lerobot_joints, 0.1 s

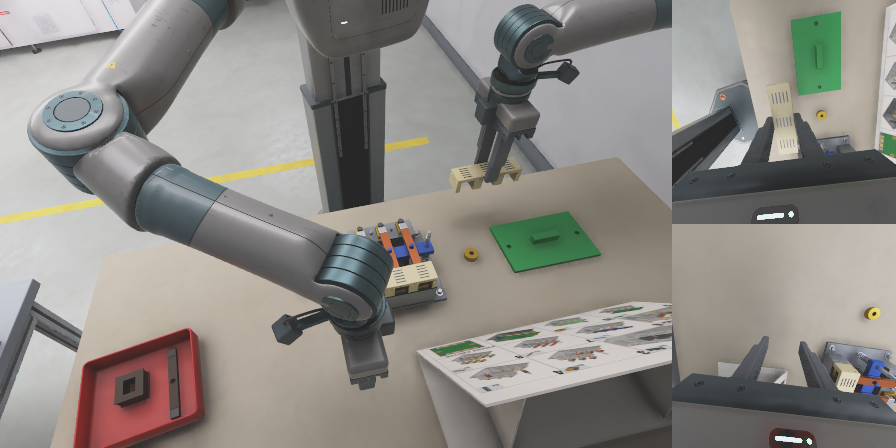R joints 81 39 -97 86 -97 77 -32, 666 -261 93, 0 0 -100, -99 17 0, 56. L joints 84 33 -99 132 -102 85 0, 421 114 148, 0 0 -100, 98 -17 0, 37. Torso joints 827. Base. Camera 851 -314 676, -61 15 -78, 34 94 -9
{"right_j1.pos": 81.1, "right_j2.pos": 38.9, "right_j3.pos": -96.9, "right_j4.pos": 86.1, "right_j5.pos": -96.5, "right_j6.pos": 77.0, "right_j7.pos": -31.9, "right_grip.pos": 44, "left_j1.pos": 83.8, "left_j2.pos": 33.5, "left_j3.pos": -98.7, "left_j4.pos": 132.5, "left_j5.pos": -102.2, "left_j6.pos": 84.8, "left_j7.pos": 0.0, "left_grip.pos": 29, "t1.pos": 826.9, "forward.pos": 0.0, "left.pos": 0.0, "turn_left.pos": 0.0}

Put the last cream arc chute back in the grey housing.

{"right_j1.pos": 81.1, "right_j2.pos": 39.0, "right_j3.pos": -96.8, "right_j4.pos": 86.1, "right_j5.pos": -96.5, "right_j6.pos": 77.1, "right_j7.pos": -31.9, "right_grip.pos": 44, "left_j1.pos": 86.2, "left_j2.pos": 26.1, "left_j3.pos": -96.1, "left_j4.pos": 130.0, "left_j5.pos": -97.6, "left_j6.pos": 86.4, "left_j7.pos": 4.3, "left_grip.pos": 20, "t1.pos": 826.3, "forward.pos": 0.1, "left.pos": 0.0, "turn_left.pos": 0.0}
